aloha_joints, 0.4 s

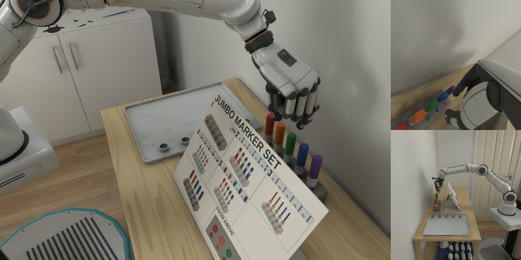R joints 35 44 58 -50 60 41, 668 -533 224, 0 -4 -100, 22 -98 4, 21, tips 21 37 176, 22 96 178, 9 62 105, -14 57 94, -30 55 85. Torso joints 496. Base. Camera 130 -900 715, 44 63 -64, 79 -61 -6
[0.617, 0.775, 1.014, -0.867, 1.055, 0.710, 0.15, 0.021, 0.037, 0.176, 0.022, 0.096, 0.178, 0.009, 0.062, 0.105, -0.014, 0.057, 0.094, -0.030, 0.055, 0.085, 0.496, 0.000, 0.000, 0.000]

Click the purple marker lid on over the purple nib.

done
